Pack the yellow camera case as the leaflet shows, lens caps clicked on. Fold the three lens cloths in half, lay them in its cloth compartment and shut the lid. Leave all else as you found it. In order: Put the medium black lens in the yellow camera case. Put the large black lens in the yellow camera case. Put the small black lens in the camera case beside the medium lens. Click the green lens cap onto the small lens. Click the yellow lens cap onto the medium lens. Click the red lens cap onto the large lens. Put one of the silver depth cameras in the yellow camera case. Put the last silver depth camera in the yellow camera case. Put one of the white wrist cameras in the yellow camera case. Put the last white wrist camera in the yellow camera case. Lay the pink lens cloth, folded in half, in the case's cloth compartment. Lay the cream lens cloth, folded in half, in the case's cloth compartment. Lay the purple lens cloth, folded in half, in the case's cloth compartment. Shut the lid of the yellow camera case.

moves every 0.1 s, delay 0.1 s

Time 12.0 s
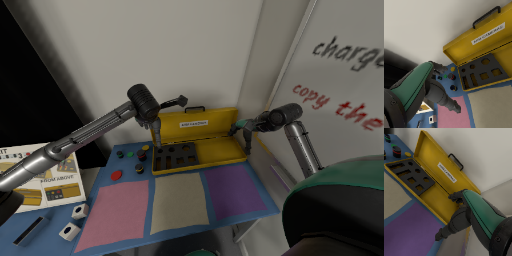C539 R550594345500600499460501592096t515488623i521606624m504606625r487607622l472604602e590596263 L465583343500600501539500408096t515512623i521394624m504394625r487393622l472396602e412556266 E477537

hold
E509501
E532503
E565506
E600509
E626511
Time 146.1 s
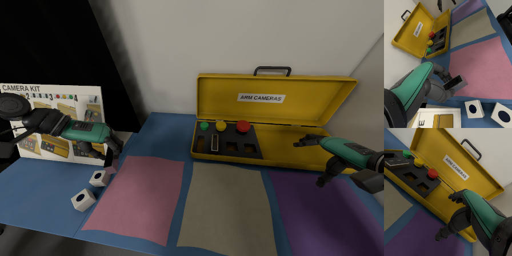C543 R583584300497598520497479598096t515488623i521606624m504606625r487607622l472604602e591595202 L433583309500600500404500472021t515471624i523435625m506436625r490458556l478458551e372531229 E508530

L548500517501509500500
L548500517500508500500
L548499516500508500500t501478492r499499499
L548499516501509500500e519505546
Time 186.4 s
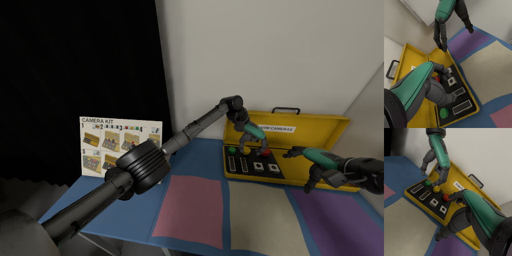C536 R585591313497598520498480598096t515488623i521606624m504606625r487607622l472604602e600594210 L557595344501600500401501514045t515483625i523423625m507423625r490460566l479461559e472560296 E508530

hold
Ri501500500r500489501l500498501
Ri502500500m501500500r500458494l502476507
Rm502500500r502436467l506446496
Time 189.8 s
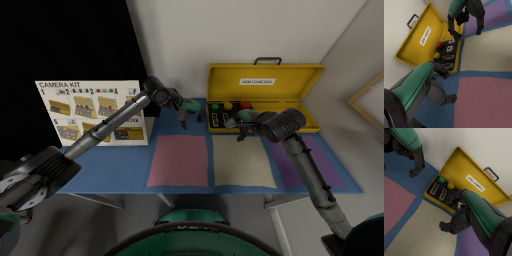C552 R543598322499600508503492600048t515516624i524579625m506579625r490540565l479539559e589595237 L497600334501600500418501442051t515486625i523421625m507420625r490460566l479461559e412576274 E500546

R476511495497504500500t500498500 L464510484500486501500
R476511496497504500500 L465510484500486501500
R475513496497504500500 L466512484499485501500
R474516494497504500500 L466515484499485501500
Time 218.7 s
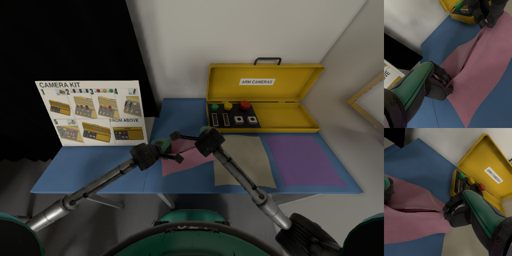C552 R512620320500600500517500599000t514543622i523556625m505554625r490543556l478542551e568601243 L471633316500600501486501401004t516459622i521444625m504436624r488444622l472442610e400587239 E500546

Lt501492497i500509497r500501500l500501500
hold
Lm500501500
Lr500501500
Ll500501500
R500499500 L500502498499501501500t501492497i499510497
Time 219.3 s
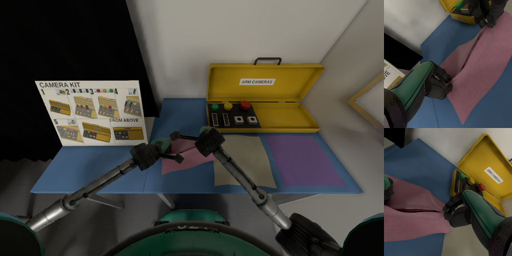C552 R512619320500600500517500599000t514543622i523556625m505554625r490543556l478542551e568601243 L471633316500600501486501401000t516457621i521444625m504440624r488445622l472443610e400587239 E500546

R501498500 L499499498499504501500m500501500
R502497500 L499495499499506500500r500501500
R503496500 L499492500500507500500t501491497l501501500
R503496501 L499490501500507500500i499510497m500501500
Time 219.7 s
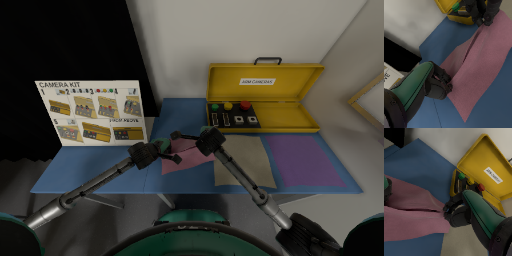C552 R513619320500600500517500599000t514543622i523556625m505554625r490543556l478542551e568601242 L471632315500600500481500402000t516457622i521444625m504440624r488446622l472444610e399586240 E500546

R503495501 L498488502500507500500r500501500
R503494501 L498486504500507500500i499511496
R503493501 L498485504500507500500t501490497i499511496m500502500r500501500l500501500
R503493502 L498486503500507500500t501489496
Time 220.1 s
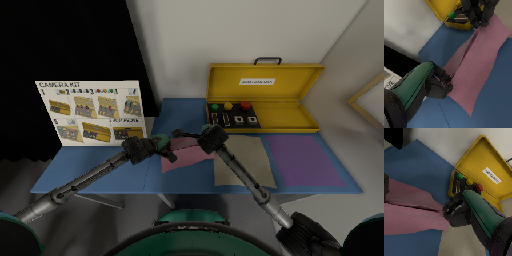C552 R514617320500600500517500599000t515543622i523556625m505554625r490543556l478542551e569601243 L470627316500600500471500404000t515458622i521445626m504441624r488447622l473444610e396583242 E500546

R504493502 L498486503500506499500r500501500
R504493501 L498486503500506500500t501489496i499512496m501502499r500502500l500501500
R504493501 L497486503500507500500
R504492503 L498485505500506500500l500501500
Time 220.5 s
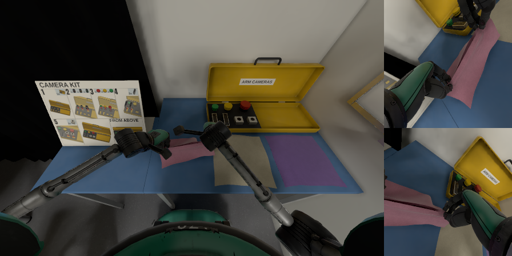C552 R515614321500600500517500599000t515543622i523556625m505554625r490543556l478542551e569601244 L470621317500600500462500408000t515457622i521444626m504442624r488448622l473446610e393579244 E500546

R506490505 L502483508i499513495
R508487507 L505480510t501489496l500501500
R509486508 L506479511
R509486509 L506479512e507499518
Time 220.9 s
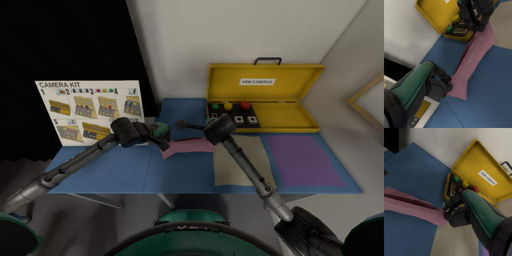C552 R518609323500600500517500599000t515543622i523556625m505554625r490543556l478542551e569600246 L471613321500600500458500409000t516456623i521444627m505442624r488449622l473447610e393578248 E500546

R509487508 L506480512i499514495m500502500
R509486508 L506479511
R509486508 L507479511499500500500t501489495
R508488506 L506482510t501488495r500501500l500501500
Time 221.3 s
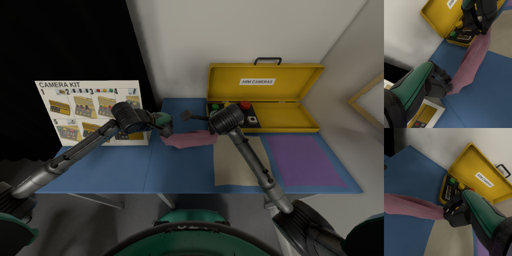C552 R521604327500600500517500599000t515543622i523556625m505553625r490543556l478542551e568599250 L474605325500600500458500409000t516456623i522444627m504443624r488449622l473447610e396578255 E500546

R505493504 L503490506500500500500m500502499
hold
hold
hold
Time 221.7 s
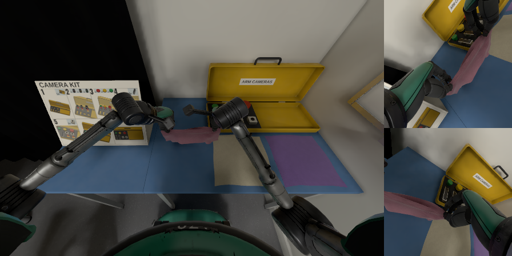C552 R522601328500600500517500599000t515543622i523556625m505553625r490543556l478542551e568598252 L475601328500600500458500409000t516456623i522444627m504443624r488450622l472448610e399578259 E500546

hold
hold
L499500500
hold
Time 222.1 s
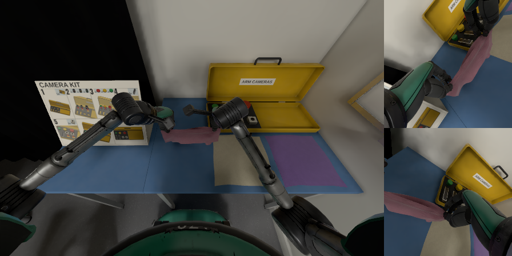C552 R522601328500600500517500599000t515543622i523556625m505553625r490543556l478542551e568598252 L475601328500600500458500409000t516456623i522444627m504443624r488450622l472448610e399578259 E500546

hold
hold
hold
hold
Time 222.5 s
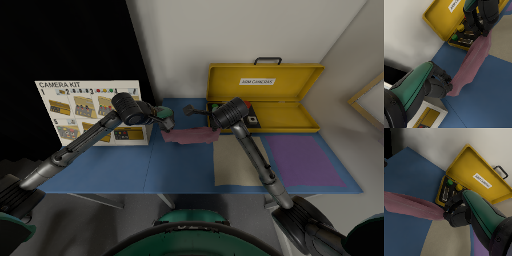C552 R522601328500600500517500599000t515543622i523556625m505553625r490543556l478542551e568598252 L475601327500600500458500409000t516456623i522444627m504443624r488450622l472448610e399578259 E500546

hold
hold
hold
hold
hold
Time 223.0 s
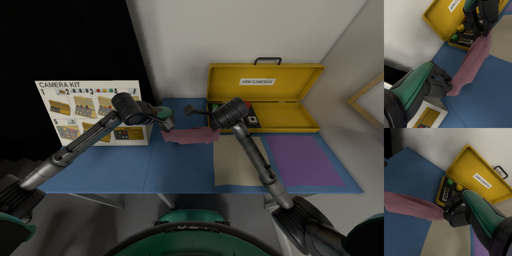C552 R522601328500600500517500599000t515543622i523556625m505553625r490543556l478542551e568598252 L475601327500600500458500409000t516456623i522444627m504443624r488450622l472448610e399578259 E500546

hold
R515501503 L514500501
R530501507 L529500502501499500500
R538501509501500500500 L537500503501498500500
R538501509e524496492 L537501503
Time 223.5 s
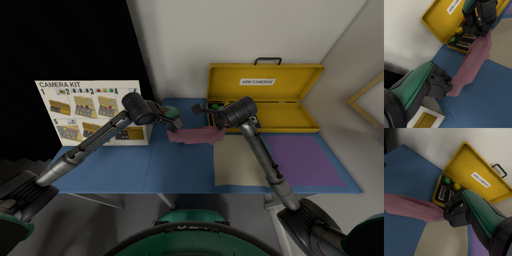C552 R530601330500600500517500599000t515543622i523556625m505553625r490543556l478542551e572598251 L483601328501600501459501409000t516456623i522444627m504443624r488450622l472448610e404580262 E500546

R537501508501499499500 L536501502501498500500
R537501508 L535501502
R537500508 L536501502501498500500
R537501509501500500500 L536500503
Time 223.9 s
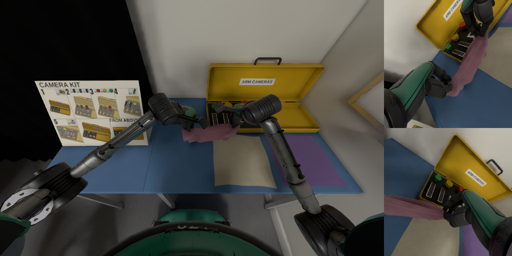C552 R547602334500600501516499599000t515543622i523556625m505553625r490543556l478542551e582596247 L500602330501600501461502408000t516456623i522444627m504443624r488450622l472448610e420584271 E500546

R537501509 L536500503501499500500
R537501509 L536500502501499500500
R537501508501500499500 L536501502501498500500
R538501509 L536501502501498500500
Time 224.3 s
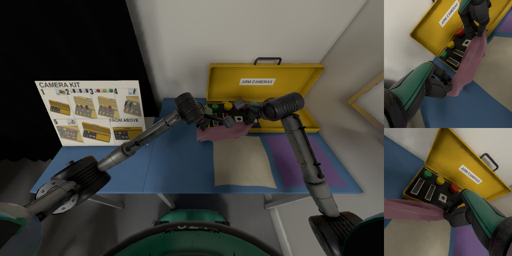C552 R560602338500600502516498599000t515543622i523556625m505553625r490543556l478542551e587595245 L513602331501600502462502407000t516456623i522444627m504443624r488450622l472448610e430585274 E500546

R538501509 L536501502501498500500
R535501508501500500500 L534500502
R523500505 L521500501
L507500500
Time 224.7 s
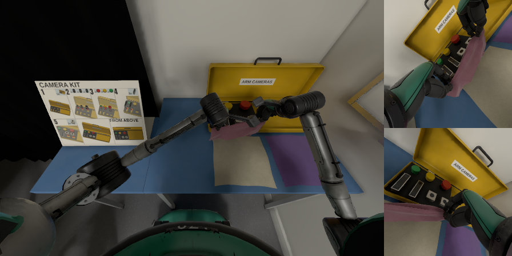C552 R574603341500600503515497599000t515543622i523556625m505553625r490543556l478542551e592592243 L528602332501600503464503407000t516456623i522444627m504443624r488450622l472448610e444583278 E500546

hold
R500500500500500499500
hold
hold
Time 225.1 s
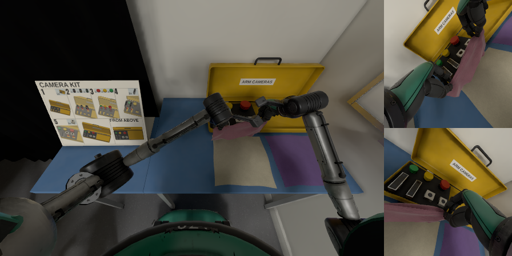C552 R575602341500600503515497599000t515543622i523556625m505553625r490543556l478542551e593592243 L528602332501600503464503407000t516456623i522444627m504443624r488450622l472448610e445583278 E500546

hold
hold
hold
hold
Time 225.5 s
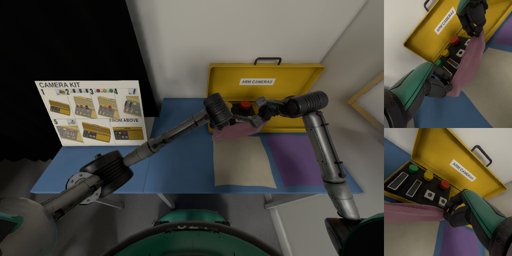C552 R575602341500600503515496599000t515543622i523556625m505553625r490543556l478542551e593592243 L528602332501600503464503407000t516456623i522444627m504443624r488450622l472448610e445584278 E500546

hold
hold
hold
Re485508500
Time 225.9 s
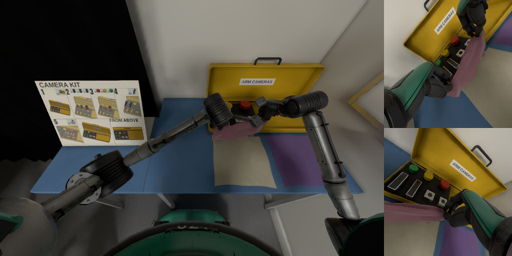C552 R575602341500600503515496599000t515543622i523556625m505553625r490543556l478542551e593592243 L528602332501600503464503407000t516456623i522444627m504443624r488450622l472448610e445584278 E500546

Re472514502
Re466515503
Re466513504
R502500500e467511504
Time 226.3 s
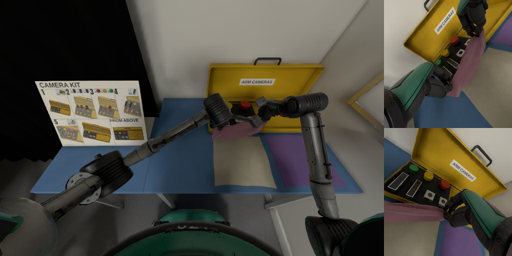C552 R574603341500600504515496599000t515543622i523556625m505553625r490543556l478542551e584596243 L528602332501600503464503407000t516456623i522444627m504443624r488450622l472448610e445584278 E500546

Re478507503
hold
hold
hold
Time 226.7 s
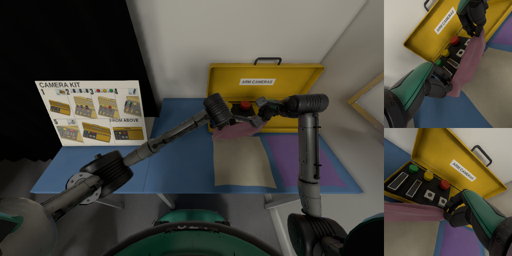C552 R575602341500600504515496599000t516543622i523556625m505553625r490543556l478542551e575599245 L528602332501600503464503407000t516456623i522444627m504443624r488450622l472448610e445584278 E500546

hold
B500498499
B501490496
R502501500 B501478491
B502465486
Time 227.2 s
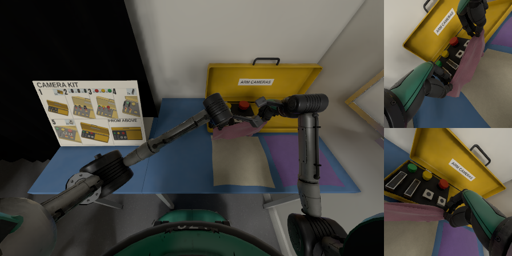C552 R575602342501600504515496599000t516543622i523556625m505553625r490543556l478542551e575599245 L529602332502600503464504407000t516456623i522444627m504443624r488450622l472448610e445584278 E500546

B503455482
B503450481
B502452481
B502459483
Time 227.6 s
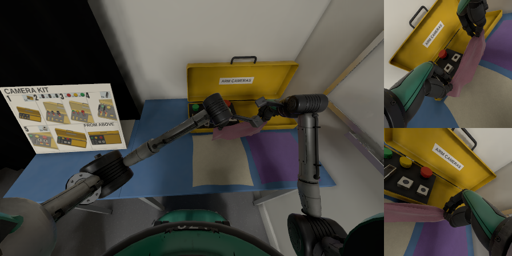C552 R574603341500600503515497599000t516543622i523556625m505553625r490543556l478542551e574599244 L528603332501600503464503407000t516456623i522444627m504443624r488450622l472448610e444584278 E500546

B502470487
B501483493
B504490493
B511487483
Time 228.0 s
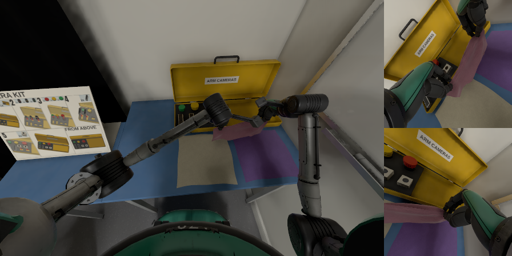C552 R574603341500600504515496599000t516543622i523556625m505553625r490543556l478542551e573599244 L528602332501600503464503407000t516456623i522444627m504443624r488450622l472448610e444584278 E500546

B519478471
B522473465
B520476469
B512486481
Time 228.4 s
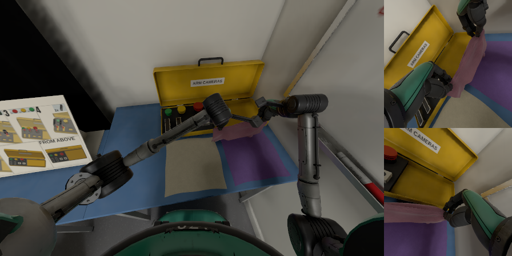C552 R574603341500600503515497599000t516543622i523556625m505553625r490543556l478542551e572599243 L528603332501600503464503407000t516456623i522444627m504443624r488450622l472448610e442583276 E500546

hold
L491497495501499499500
hold
hold
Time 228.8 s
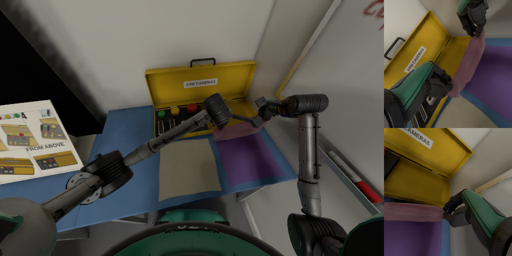C552 R575602342501600504515496599000t516543622i523556625m505553625r490543556l478542551e576599246 L529602332502600504465504407000t516456623i522444627m504443624r488450622l472448610e446584279 E500546

hold
hold
hold
hold
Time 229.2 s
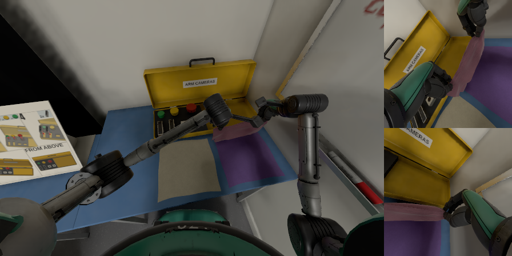C552 R575603341500600504515496599000t516543622i523556625m505553625r490543556l478542551e574599244 L528602332501600503465503407000t516456623i522444627m504443624r488450622l472448610e445584278 E500546

L498500500
hold
R501500500 L501500500
hold
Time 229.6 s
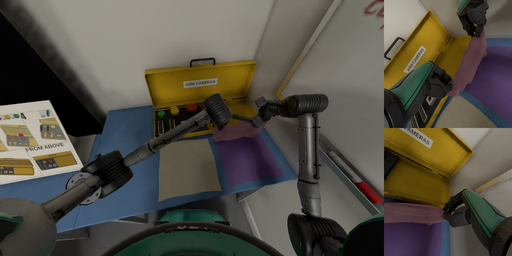C552 R575603341500600504515496599000t515543622i523556625m505553625r490543556l478542551e575599244 L528602332501600503465503407000t516456623i522444627m504443624r488450622l472448610e445584278 E500546

hold
R500500500
hold
hold
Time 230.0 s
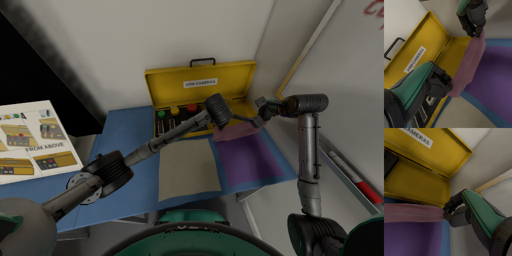C552 R575602341501600504515496599000t515543622i523556625m505553625r490543556l478542551e575599245 L529602332501600503465503407000t516456623i522444627m504443624r488450622l472448610e445584278 E500546

hold
hold
hold
hold
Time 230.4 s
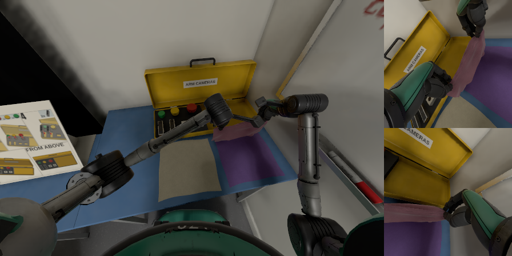C552 R575602341501600504515496599000t515543622i523556625m505553625r490543556l478542551e575599245 L529602332501600503465503407000t516456623i522444627m504443624r488450622l472448610e445584278 E500546

hold
hold
hold
hold
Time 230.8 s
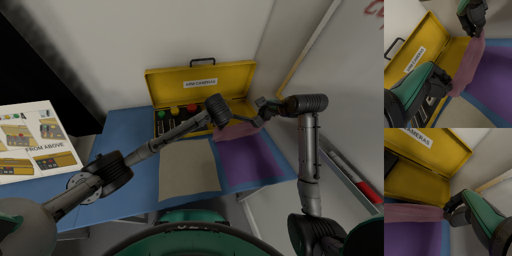C552 R575602341501600504515496599000t515543622i523556625m505553625r490543556l478542551e575599245 L529602332501600503465503407000t516456623i522444627m504443624r488450622l472448610e445584278 E500546

hold
hold
hold
hold
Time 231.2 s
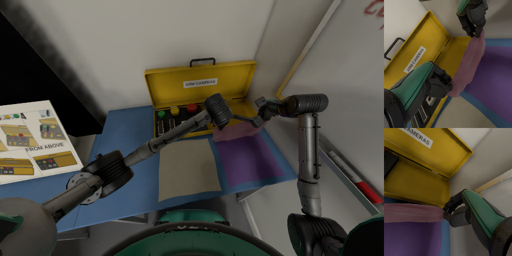C552 R575602341501600504515496599000t515543622i523556625m505553625r490543556l478542551e575599245 L529602332501600503465503407000t516456623i522444627m504443624r488450622l472448610e445584278 E500546

hold
hold
hold
R501505510 L499505510501500500500
R501510519501500500500 L499510520
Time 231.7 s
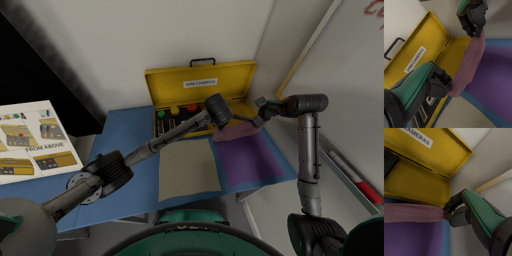C552 R575602341501600504515496599000t515543622i523556625m505553625r490543556l478542551e575599245 L529602332501600503465503407000t516456623i522444627m504443624r488450622l472448610e445584278 E500546

R501512524502500500500 L499513525501500499500
R501512524 L499513524501500499500
R501512524502500499500 L499512523502499499500
R501512524502500499500 L499512523
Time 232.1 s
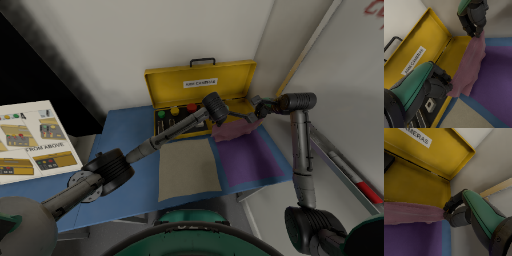C552 R575607350500600505515495599000t515543622i523556625m505553625r490543556l478542551e574598249 L529607341502600505464505407000t516456623i522444627m504443624r488450622l472448610e446583279 E500546

R501512524503500500500 L499512524503500499500
R501512524504500500500 L499512524503500499500
R501512523504500499500 L499512524503500499500
R501511523504500499500 L499512523504500499500
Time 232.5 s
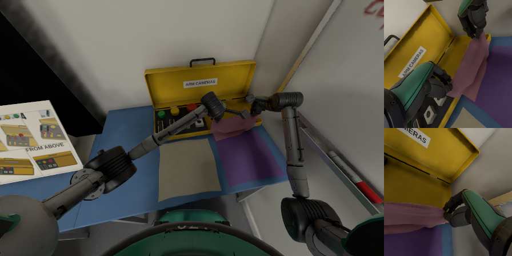C552 R575612360500600508515492599000t515543622i523556625m505553625r490543556l478542551e573597254 L529612351503600508465508407000t516456623i522444627m504443624r488450622l472448610e448581280 E500546

R501511523504501499500 L499513522504500498500
R500511523504501499500 L499513522503499498500
R499511522503500499500 L497512522503499499500
R498511521503500499500e502494511 L496511521503500499500
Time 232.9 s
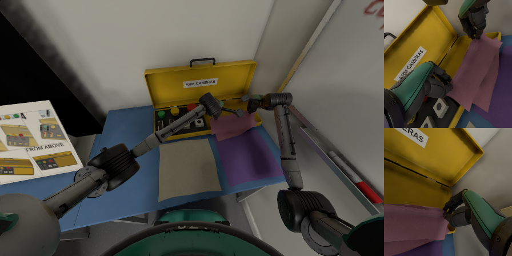C552 R575617370502599513515487598000t515543622i523556625m505553625r490543556l478542551e571595259 L529617361505599512465513407000t516456623i522444627m504443624r488450622l472448610e450580282 E500546

R497511520503500499500e507493510 L496512520503500499500
R498511519503500500500e505493510 L496512519503500499500
R498511519503500500500 L496511519503499499500e504493505
R498511518503500499500 L496511518503499499500e503490508
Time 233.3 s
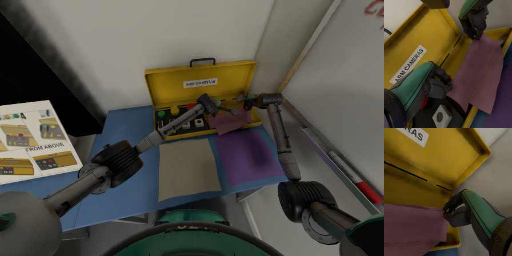C552 R574622378502599516515484598000t515543622i523556625m505553625r490543556l478542551e573592264 L528622369506599515465516408000t516456623i522444627m504443624r488450622l472448610e453578283 E500546

R497510517503500499500 L496511517e502488508
R497509516503500500500 L495510516502500499500e503488509
R497509515e500493511 L495509516502500499500e504488508
R497508515502500499500e504491511 L496509515502500500500e505488508
